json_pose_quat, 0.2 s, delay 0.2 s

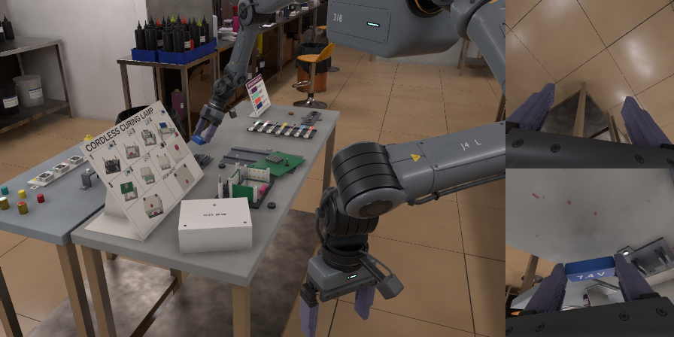R 257 -700 52, 51 9 -86, -20 98 -2, 67. L 399 429 166, 0 0 -100, 100 0 0, 94. Base. Camera 739 842 693, -37 -82 -44, -91 42 0
{"right": {"position": [0.257, -0.700, 0.052], "rotation": [0.269, -0.098, 0.958, 0.019], "gripper": 0.067}, "left": {"position": [0.399, 0.429, 0.166], "rotation": [0.001, 0.708, 0.706, -0.001], "gripper": 0.094}, "base": [0.000, 0.000, 0.000]}

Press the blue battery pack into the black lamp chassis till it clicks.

{"right": {"position": [0.257, -0.692, 0.065], "rotation": [0.061, -0.242, 0.968, 0.008], "gripper": 0.057}, "left": {"position": [0.400, 0.430, 0.167]}}
